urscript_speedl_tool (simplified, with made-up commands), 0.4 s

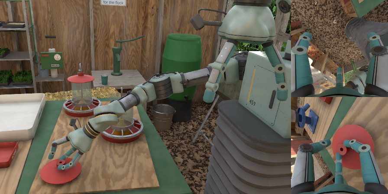R -285 553 718, -69 71 -17, 69 71 17, 37, tips 0 -34 146, 21 9 148, -20 9 148. L 183 149 442, 0 100 0, -15 0 99, 142, tips 0 82 147, 71 -41 147, -71 -41 147. Base. Camera 616, 2 37 93, 100 -5 0

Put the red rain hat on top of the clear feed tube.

right: speedl(in_tool([0.004, -0.032, -0.038, 0.00, 0.00, 0.00]), a=5)
right: rq_move(215)
right: set_thumb([0.000, 0.000, 0.000])
right: set_index([0.000, 0.000, 0.000])
right: set_middle([0.000, 0.000, 0.000])
left: speedl(in_tool([0.000, 0.000, 0.000, 0.00, 0.00, 0.00]), a=5)
left: rq_move(0)
left: set_thumb([0.000, 0.000, 0.000])
left: set_index([0.000, 0.000, 0.000])
left: set_middle([0.000, 0.000, 0.000])
set_base([0.000, 0.000, 0.000])
